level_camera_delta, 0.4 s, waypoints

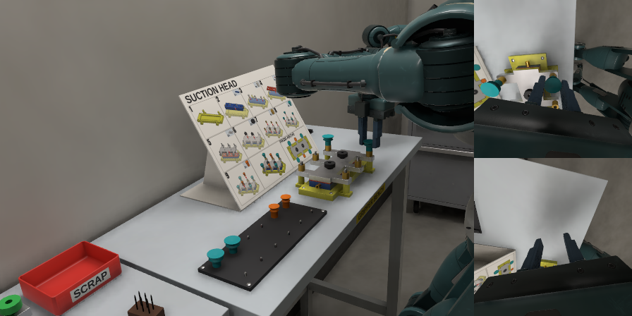R 383 347 1268, 0 100 -1, 98 0 -20, 41. L 317 383 1071, 0 100 -1, 61 0 -80, 30. Base. Camera 468, -3 35 94, 100 8 0

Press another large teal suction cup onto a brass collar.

R500500500500500500500 L500500500500500500515 B500500500
